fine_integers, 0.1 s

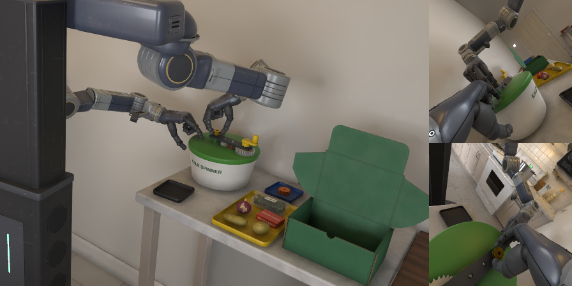R 553 -188 982, 1 0 -100, -28 96 -1, 20, tips 14 27 124, 24 62 126, 5 62 125, -10 43 56, -22 42 51. L 543 -109 926, 2 -66 -75, -1 75 -67, 40, tips 15 -9 124, 14 -84 125, 6 -44 75, -10 -40 66, -21 -39 59. Base. Camera -841 -644 1518, 88 29 -37, 36 -93 12
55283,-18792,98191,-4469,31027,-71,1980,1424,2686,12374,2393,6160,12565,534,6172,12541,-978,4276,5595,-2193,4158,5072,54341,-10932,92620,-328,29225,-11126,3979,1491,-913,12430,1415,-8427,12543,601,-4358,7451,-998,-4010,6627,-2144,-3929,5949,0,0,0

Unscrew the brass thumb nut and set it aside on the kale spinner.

55307,-19054,98220,-7976,30409,-92,609,1424,2785,12374,2393,6060,12565,534,6072,12541,-988,4298,5590,-2122,4076,5136,54330,-10798,91559,-423,29424,-10752,2501,1456,-964,12446,1623,-6430,12344,602,-4363,7474,-1001,-4016,6639,-2111,-3927,6016,15,-4,2
